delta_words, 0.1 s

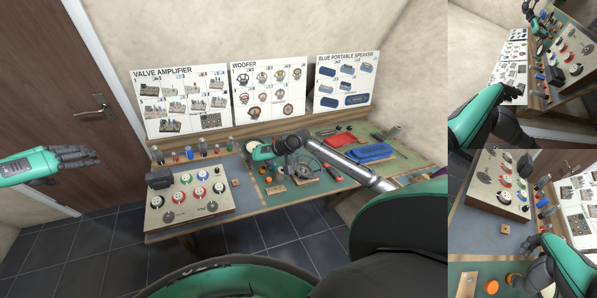R 156 520 374, 14 98 11, -95 10 29, 43, tips 15 18 124, 24 76 125, 6 76 125, -10 40 66, -22 39 60. L -426 363 246, -6 85 52, -83 24 -50, 96, tips 15 12 123, 21 -106 124, 4 -106 125, -13 -107 122, -28 -104 102. Base. Head -14 46. Camera 603, 0 73 68, 100 -1 0

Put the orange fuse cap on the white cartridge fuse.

R right 19 down 3 near 9 tipaway 5 cw 5 tipright 6 close 1t501500500i500499500r500501500l500500500 L right 0 E500499
